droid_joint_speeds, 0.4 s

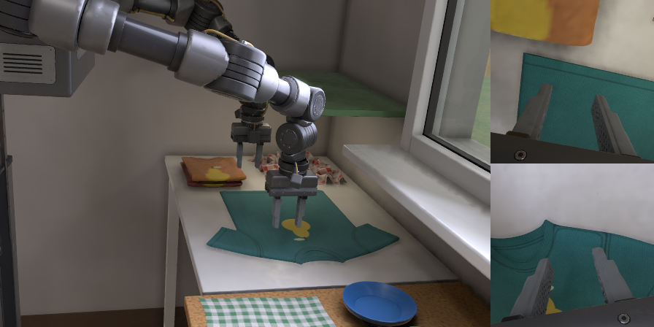R joints 76 3 -105 50 -69 -1 43, 602 -105 838, 0 0 -100, -99 -10 0, 44. L joints 83 30 -118 77 -58 1 55, 561 296 839, 0 0 -100, 100 10 0, 44. Torso joints 820. Base. Camera 316 -1285 1386, 14 94 -32, 99 -12 8

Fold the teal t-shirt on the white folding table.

[-0.08, -0.07, -0.05, -0.18, 0.08, 0.03, -0.09, 0.60, -0.10, -0.04, -0.01, -0.12, 0.07, 0.00, -0.06, 0.60, 0.000, 0.000, 0.000, 0.000]
